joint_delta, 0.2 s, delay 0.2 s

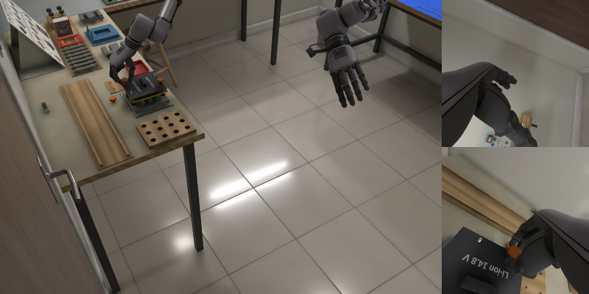R joints -23 24 88 -14 -44 69, 309 -493 902, 0 1 -100, 68 -74 -1, 19, tips 16 30 124, 22 64 126, 5 65 125, -12 42 56, -28 40 51. L joints -10 20 122 159 57 -169, 481 332 1119, 34 53 -78, -92 2 -39, 96, tips 15 12 123, 26 -105 124, 5 -106 125, -16 -106 122, -40 -102 103. Torso joints 698. Base. Camera 1427 305 1778, -68 -25 -69, -32 95 -2

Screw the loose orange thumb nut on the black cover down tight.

R649417411425146880485t501506498i500493498m500495498r500500501l500500501 L499500500500500500500
